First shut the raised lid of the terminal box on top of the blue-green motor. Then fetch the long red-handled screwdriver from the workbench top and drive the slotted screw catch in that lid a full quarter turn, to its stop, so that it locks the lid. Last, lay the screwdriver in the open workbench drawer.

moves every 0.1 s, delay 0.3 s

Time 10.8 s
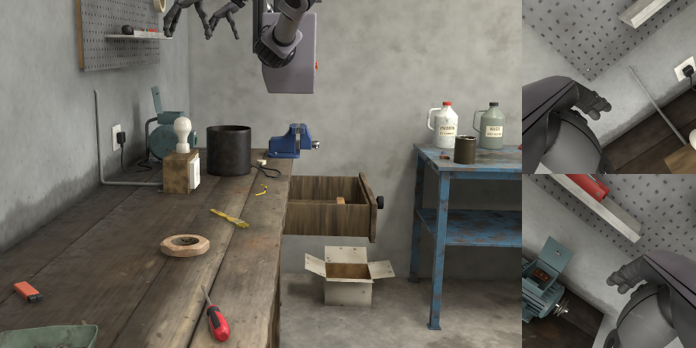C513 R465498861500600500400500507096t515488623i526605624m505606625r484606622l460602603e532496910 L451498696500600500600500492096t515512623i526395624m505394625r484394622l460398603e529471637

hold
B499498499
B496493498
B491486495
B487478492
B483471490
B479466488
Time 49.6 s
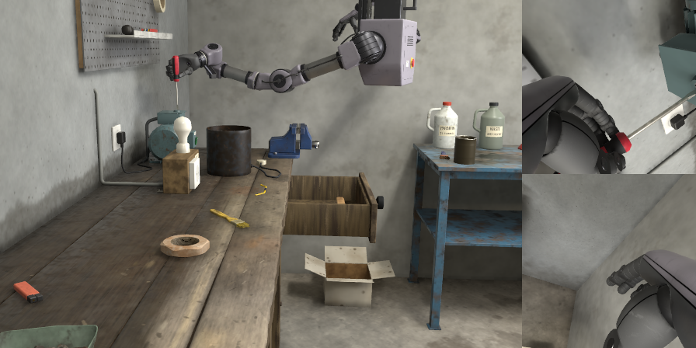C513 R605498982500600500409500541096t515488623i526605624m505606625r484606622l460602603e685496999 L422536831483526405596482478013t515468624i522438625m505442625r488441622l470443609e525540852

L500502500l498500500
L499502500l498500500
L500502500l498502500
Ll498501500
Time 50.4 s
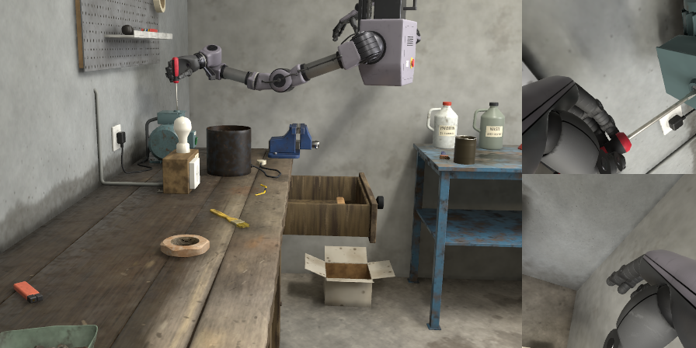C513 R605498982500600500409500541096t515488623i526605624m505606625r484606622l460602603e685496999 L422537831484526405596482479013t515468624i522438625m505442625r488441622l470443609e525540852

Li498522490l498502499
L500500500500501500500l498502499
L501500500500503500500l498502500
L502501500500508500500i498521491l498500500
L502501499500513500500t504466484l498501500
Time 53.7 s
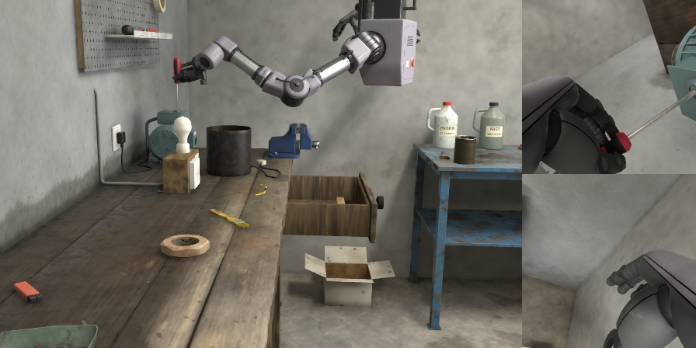C513 R605498982500600500409500541096t515488623i526605624m505606625r484606622l460602603e685496999 L424537829410526536459482411013t515468624i522438625m505442625r488441622l470443609e532544790

Li498522490l497501500
Ll497501500
Ll497501500
L500500501500498500500l497501500
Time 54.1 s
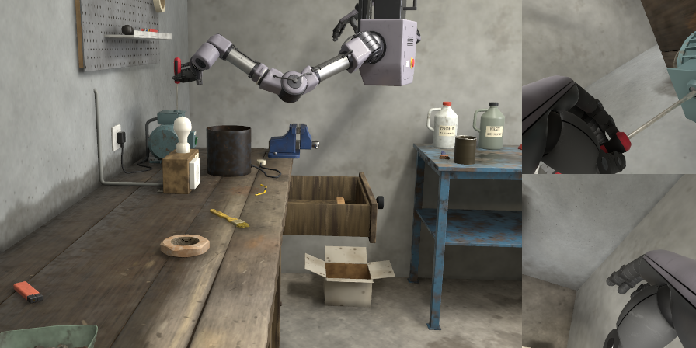C513 R605498982500600500409500541096t515488623i526605624m505606625r484606622l460602603e685496999 L424537829412526540455482413013t516468624i522438625m505442625r488441622l470443609e530542791

L500500501500496500500l497501500
L501498501500494500500l497501500
L501495501500492500500t503467485l498501500
L500488501500495501500l498501500
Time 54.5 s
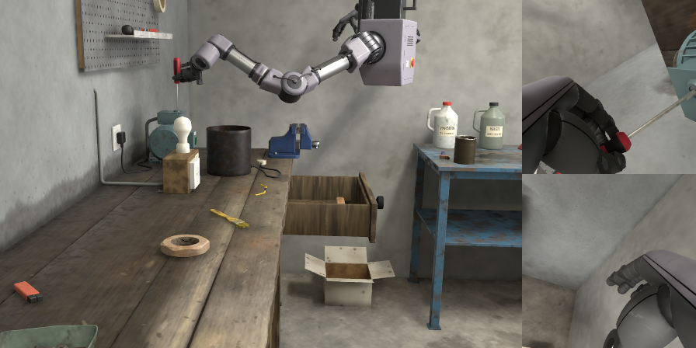C513 R605498982500600500409500541096t515488623i526605624m505606625r484606622l460602603e685496999 L424537829411527537458482411013t516468624i522438625m505442625r488441622l470443609e531544790

L500482500500498501500l498501500
L501476497501498499500l498502500
L504476492502497497500l498502500
L509483483503495495500l498502500
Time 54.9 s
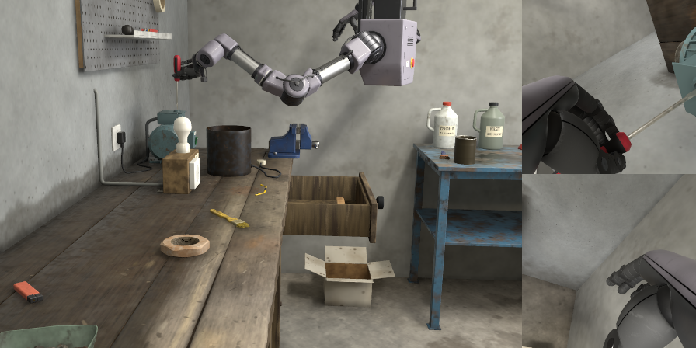C513 R605498982500600500409500541096t515488623i526605624m505606625r484606622l460602603e685496999 L424533829408526530465482408013t515468624i522439625m505442625r488442622l470443609e532545789

L515492476504492492500l498502499
L520498474505491489500l498502499
L524499476505491488500l497501500
L526499482506491487500l497500500
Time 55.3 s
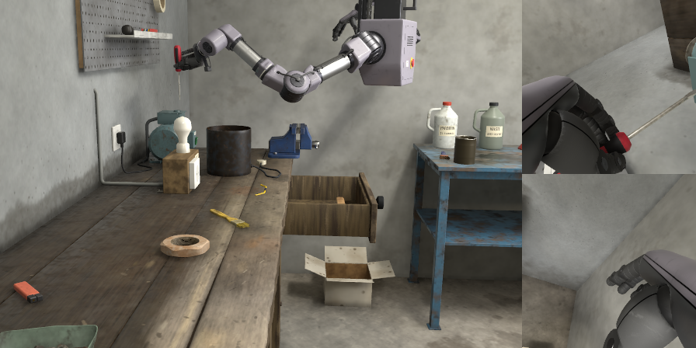C513 R605498982500600500409500541096t515488623i526605624m505606625r484606622l460602603e685496999 L429525821409534522473490404013t516468624i522439625m505442625r488442622l470444609e535541782

L527500488506492486500l497500500
L529501496505494485500l497501500
L530502502504495485500i498521491l497501500
L529504507504495485500l497501500
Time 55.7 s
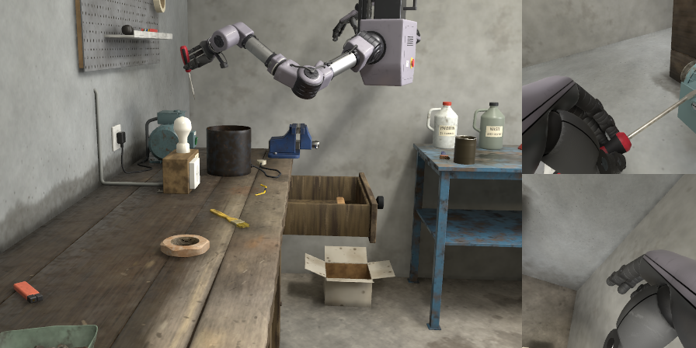C513 R605498982500600500409500541096t515488623i526605624m505606625r484606622l460602603e685496999 L439526814414548514484501401013t515468624i522439625m505442625r488442622l470443609e546535766

L528505510504496485500l497501500
L520505510503498489500l497501500
L513503507502498493500l497501500
L507502504501499496500l497501500
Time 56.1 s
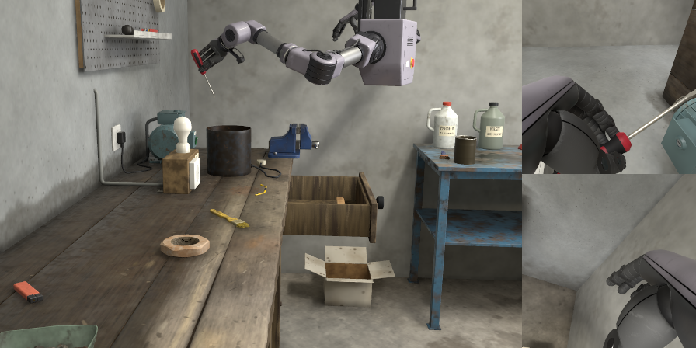C513 R605498982500600500409500541096t515488623i526605624m505606625r484606622l460602603e685496999 L452528816425566511493509401013t515468624i522439625m505442625r488442622l470443609e554522755

Ll497501500
Ll497501500
Ll497501500
L500499499l497501500
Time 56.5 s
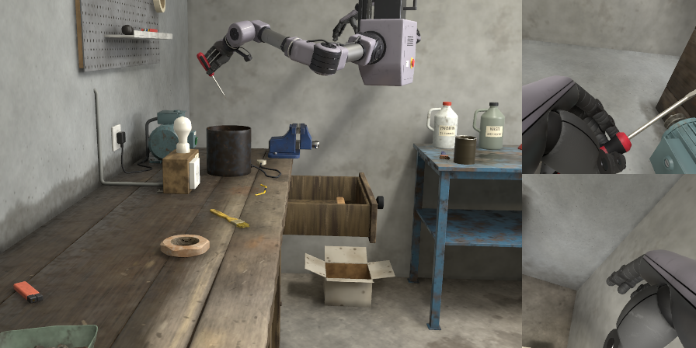C513 R605498982500600500409500541096t515488623i526605624m505606625r484606622l460602603e685496999 L456529818430570511495511401013t515468624i522439625m505442625r488442622l470443609e556517753

R500495500e500495500 L500494500l497501500e500493500
R500487500e500487500 L500487500l497501500e500486500
R500480500e502478498 L500481500l497501500e500482500
R499479500e501478499 L500480500l497501500e500480500
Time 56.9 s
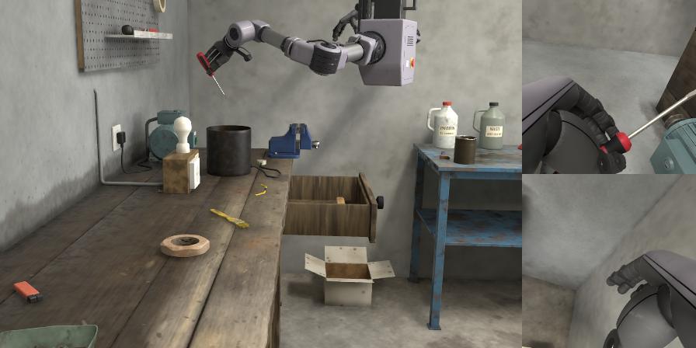C513 R605497982500600500409500541096t515488623i526605624m505606625r484606622l460602603e685495999 L456528818430570511495511401013t515468624i522439625m505442625r488442622l470443609e556516753

R499484500e497486502 L500484500l497501500e500483500
R500492500e496494503 L500492500l497501500e500491500
Re499499501 Ll497501500
L500500500l497501500
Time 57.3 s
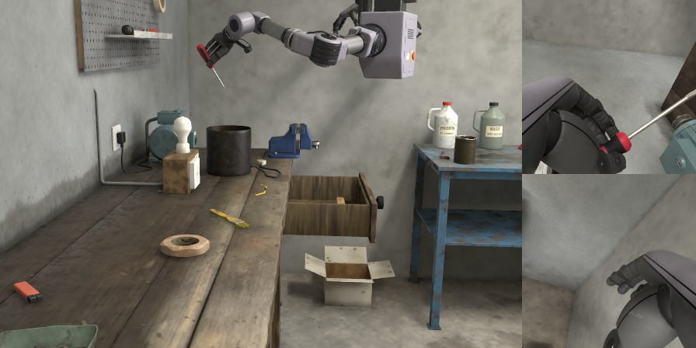C513 R605489982500600500409500541096t515488623i526605624m505606625r484606622l460602603e685487999 L456520818430570511495511401013t515468624i522439625m505442625r488442622l470443609e556508753

R500500500 Ll497501500
Ll497501500
Ll497501500
Ll497501500 B496498508
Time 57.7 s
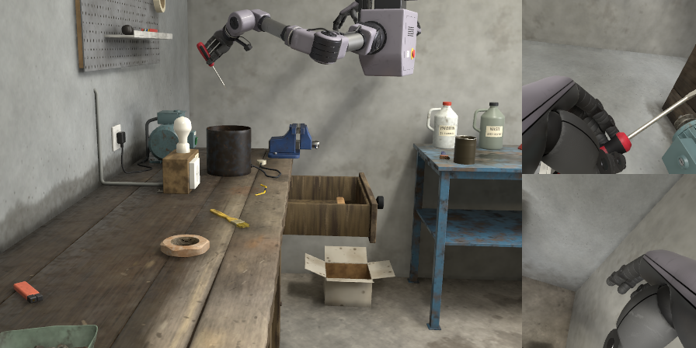C513 R605488982500600500409500541096t515488623i526605624m505606625r484606622l460602603e685487999 L456520818430570511495511401013t515468624i522439625m505442625r488442622l470443609e556508753

Ll497501500 B488495523
Ll497501500 B478490541
Ll497501500 B472486554
Ll497501500 B468484562
